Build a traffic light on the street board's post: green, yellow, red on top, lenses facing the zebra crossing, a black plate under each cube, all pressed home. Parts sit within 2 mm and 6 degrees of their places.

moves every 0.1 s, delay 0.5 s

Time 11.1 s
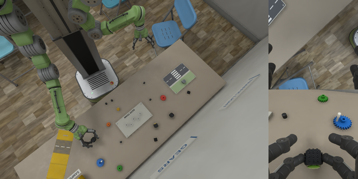C573 R431770242564560452441500420050t518467647i518533647m482521645r482478645e368713343 L518737407521594474403523505126t518574647i518426647m482426647r482574647e435710419

R517484519
R512493513
R506498507
R501499502500499499500
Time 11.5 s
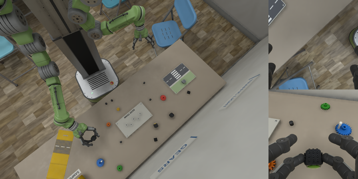C573 R434759246564560452440499420050t518467647i518533647m482522645r482478645e368714347 L518737407521594474403523505126t518574647i518426647m482426647r482574647e435710419

hold
hold
hold
B502502505
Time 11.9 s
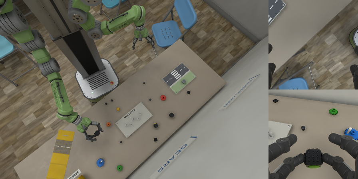C573 R441754253564560452440499420050t518467647i518533647m482521645r482478645e368714353 L518737408521594474403523505126t518574647i518426647m482426647r482574647e435710419

B506507515
B511513527
B515519539
B519525550
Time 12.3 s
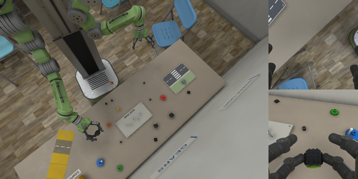C573 R441753253565559453441500419050t518467647i518533647m482521645r482478645e368714353 L518737407521594474403523505126t518574647i518426647m482426647r482574647e435710419

B522530559
B524533567
B526536572
B527538576
